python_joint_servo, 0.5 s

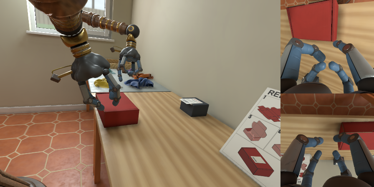R joints 44 76 -114 135 38 -84 46, 539 -93 156, 42 4 -91, 56 77 29, 50, tips 0 -30 179, 39 0 181, 0 40 181, -40 0 181. L joints 54 78 -99 89 100 -74 -6, 688 256 165, -12 -36 -93, -79 61 -13, 39, tips 0 39 188, 20 0 140, 0 -20 140, -20 0 140. Torso joints 406. Base. Camera 495 -647 380, 29 91 -31, 96 -27 10
right.servo_j([0.776, 1.325, -1.990, 2.351, 0.662, -1.466, 0.810])
right.gripper.move(0.050)
right.move_thumb(0.000, -0.030, 0.179)
right.move_index(0.039, 0.000, 0.181)
right.move_middle(0.000, 0.040, 0.181)
right.move_ring(-0.040, 0.000, 0.181)
left.servo_j([0.942, 1.366, -1.736, 1.560, 1.744, -1.295, -0.113])
left.gripper.move(0.039)
left.move_thumb(0.000, 0.039, 0.188)
left.move_index(0.020, 0.000, 0.140)
left.move_middle(0.000, -0.020, 0.140)
left.move_ring(-0.020, 0.000, 0.140)
torso.move(0.406)
base.move(0.000, 0.000, 0.000)

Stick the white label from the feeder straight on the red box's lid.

right.servo_j([0.776, 1.325, -1.990, 2.354, 0.662, -1.468, 0.813])
right.gripper.move(0.044)
right.move_index(0.032, 0.000, 0.179)
right.move_middle(0.000, 0.034, 0.180)
right.move_ring(-0.034, 0.000, 0.180)
left.servo_j([0.946, 1.368, -1.737, 1.565, 1.743, -1.296, -0.112])
left.gripper.move(0.043)
left.move_thumb(0.000, 0.048, 0.189)
left.move_index(0.016, 0.000, 0.140)
left.move_middle(0.000, -0.015, 0.140)
left.move_ring(-0.015, 0.000, 0.141)
base.move(0.006, -0.005, -0.002)
